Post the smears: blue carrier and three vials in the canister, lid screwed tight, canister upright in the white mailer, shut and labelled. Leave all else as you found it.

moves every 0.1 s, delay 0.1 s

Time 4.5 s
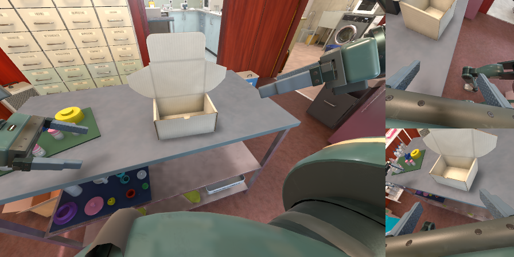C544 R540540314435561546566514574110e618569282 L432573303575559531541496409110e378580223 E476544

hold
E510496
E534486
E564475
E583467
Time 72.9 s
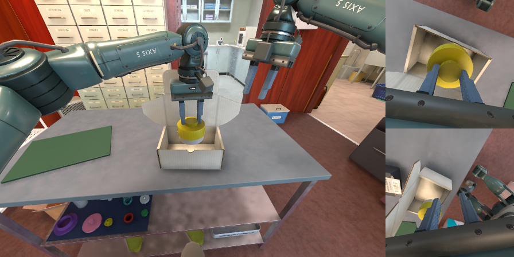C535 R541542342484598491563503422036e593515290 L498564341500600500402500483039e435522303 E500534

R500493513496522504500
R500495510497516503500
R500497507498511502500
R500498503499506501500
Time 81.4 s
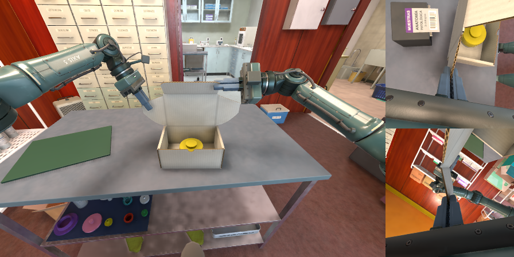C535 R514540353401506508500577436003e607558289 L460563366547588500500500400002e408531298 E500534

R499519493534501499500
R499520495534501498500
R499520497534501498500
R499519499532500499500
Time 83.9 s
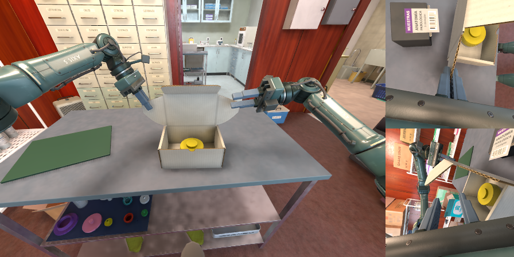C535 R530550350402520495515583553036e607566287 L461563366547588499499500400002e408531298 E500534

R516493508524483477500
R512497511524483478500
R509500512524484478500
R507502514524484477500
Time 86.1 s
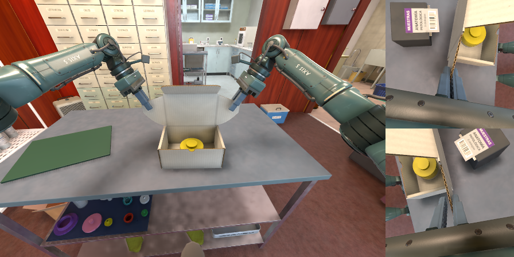C535 R533564365453588500500500600012e588544301 L461563366547588499499500400002e408531298 E500534

R499500502500502499497 L500500498500496500500
R500500498500508499500 L501500496500491500500
R500500494500515500500 L502500494500485500500
R499500491500521500500 L502500491500479500500
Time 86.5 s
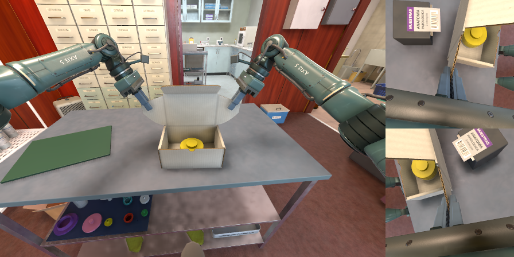C535 R532564365453588502504500600002e588544301 L461563365547588503506500400002e405531296 E500534

R497500489500526500500 L503500489500474500500
R495500489500529500496 L504500488500470500500
R494500489499531500500 L507500488500468500500e485486484
R493500489499532500500 L508500488499468500500e492483487
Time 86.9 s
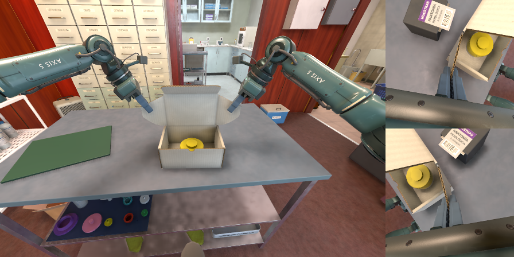C535 R531564361457588519540499592002e598546296 L462563361542588520542501409002e396529289 E500534

R491500490499532500508 L510500489499468500500
R490500491499532500500 L510500490499467500500
R489500492499532500500 L511500492500467500500
R488500493499532500500 L512500494500468500500
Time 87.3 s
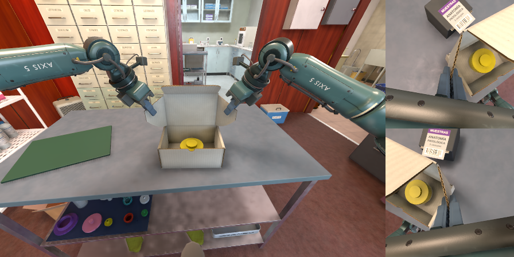C535 R528564356473588539582500558002e599544295 L466563355526588539583500445003e395519285 E500534

R487500495499532500500 L513500496499468500500
R487500496499532500500 L513501497499468500500
R488501497500530500500 L512501497500469500500e531480509
R490503496502527500500 L511503496502471500500
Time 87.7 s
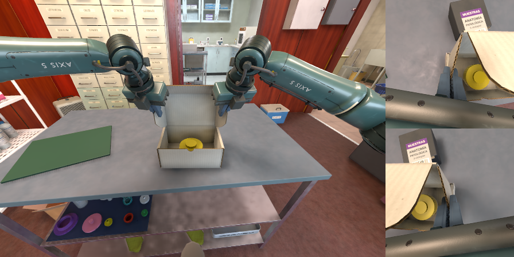C535 R523564354491588547598500519002e593541299 L471563354508588546599500483002e403513288 E500534

R494507493510517501500 L507507493510482500500
R498511489519506500500 L503511489519493500500
R500514488523501500500 L500514487523499500500
R501516489523501500500 L500515488524500500500
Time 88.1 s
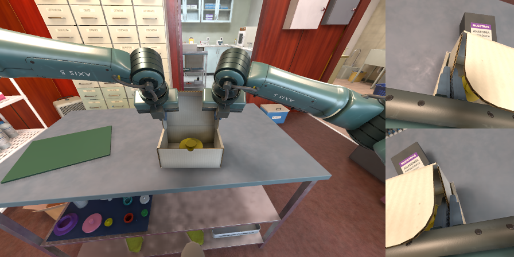C535 R520567350503576565600502494002e591542300 L475566350494576564599498511003e409508288 E500534

R501516490522501500500 L500515489522500500500
R501516492520500499500 L501513491520499500500e510506509
R501513494515500499500 L501510494516499500500e511506510
R501510496510500499500 L501506496511500500500e508505508
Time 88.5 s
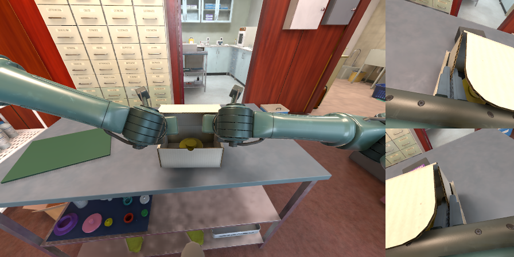C535 R520572346502554584600505495002e594547298 L474572346494554584599496510002e410510290 E500534

R501506498505501499500
hold
L501499500500500499500
hold
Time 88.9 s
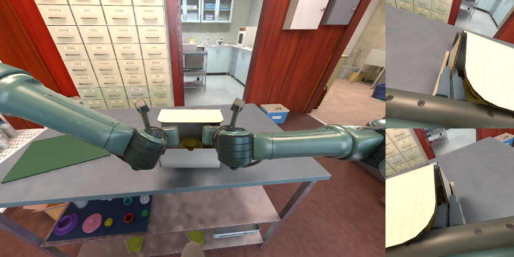C535 R520574345502545589600506495002e594550298 L475574345494545589599495509002e413512292 E500534

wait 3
L500500499500500500513
hold
hold
R500502501499500500500 L500500500
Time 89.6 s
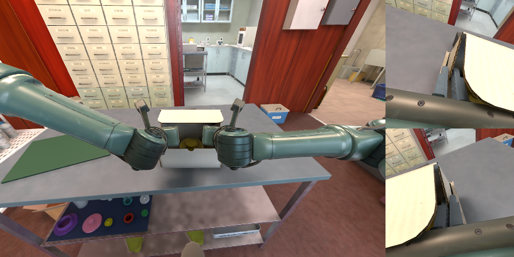C535 R520574345502545589600505495002e594550298 L475574345494545589599495509013e413512292 E500534

L500497495
L501492484
L497489478499501501500
L489488479498505503500
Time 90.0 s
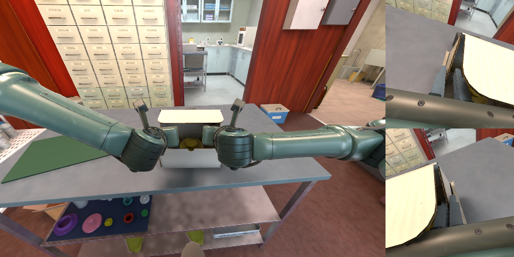C535 R520574345502545589600506495002e594550298 L475572341494545589599495509016e412511291 E500534

L476487486496510505500e460490467
L463487494493515508500
L466484499490520511540e436511445
L480480502489524513540e453514453
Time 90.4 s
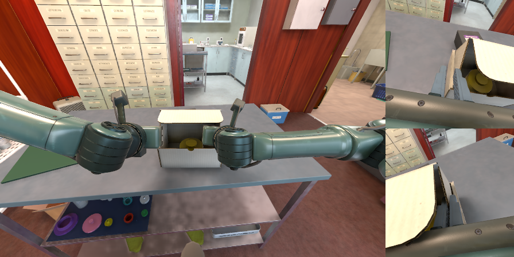C535 R520574345502545589600506495002e594550298 L465567335503551586600503495015e396508278 E500534

L493475505490526514540
L499471506490526514535
L502470506489526514500
L503471505489526514500
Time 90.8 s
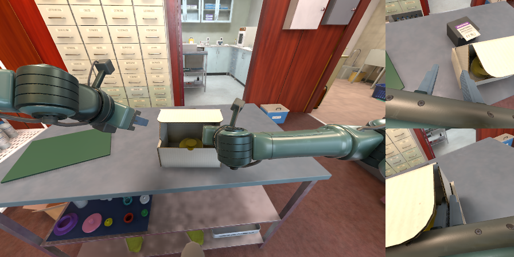C535 R520574345502545589600505495002e594550298 L460556337521566572589517458047e382510262 E500534

L506475504489526513500
L511478503488527514500
L522484503489526513500
L538489504490524512500
